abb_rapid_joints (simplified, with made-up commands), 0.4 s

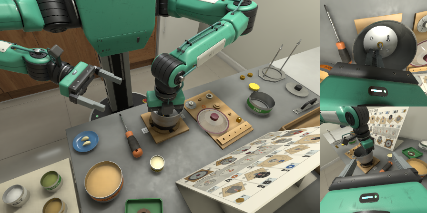R joints 127 72 -136 139 2 -13 -89, 507 -168 183, 63 73 -26, 76 -65 0, 110. L joints 99 14 -99 90 99 -83 57, 581 -20 64, -1 0 -100, 29 96 0, 8. Torso joints 542. Base. Camera 906 -230 550, -58 35 -74, 46 89 6
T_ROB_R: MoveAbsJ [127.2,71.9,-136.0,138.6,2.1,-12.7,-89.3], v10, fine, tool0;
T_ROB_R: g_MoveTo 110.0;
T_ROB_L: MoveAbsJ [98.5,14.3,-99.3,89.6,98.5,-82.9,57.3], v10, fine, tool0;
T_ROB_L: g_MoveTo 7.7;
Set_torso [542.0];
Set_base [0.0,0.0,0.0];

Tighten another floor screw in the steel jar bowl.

T_ROB_R: MoveAbsJ [126.5,72.0,-135.6,138.6,1.6,-12.8,-89.2], v10, fine, tool0;
T_ROB_L: MoveAbsJ [97.1,14.6,-97.7,89.6,97.1,-84.0,22.3], v20, fine, tool0;
T_ROB_L: g_MoveTo 0.3;
Set_torso [543.7];
